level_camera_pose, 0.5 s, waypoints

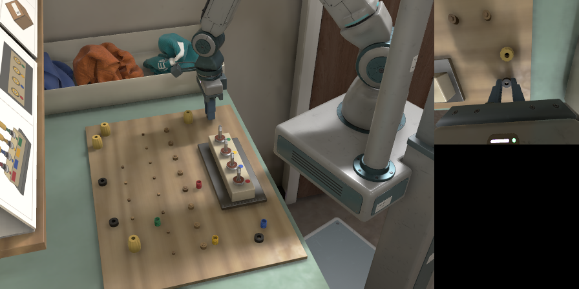R -20 834 1169, 1 100 -1, -26 1 97, 19. Base. Camera 867, 0 63 78, 100 0 0
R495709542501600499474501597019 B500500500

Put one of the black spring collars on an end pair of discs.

R500687515501600499474501597013
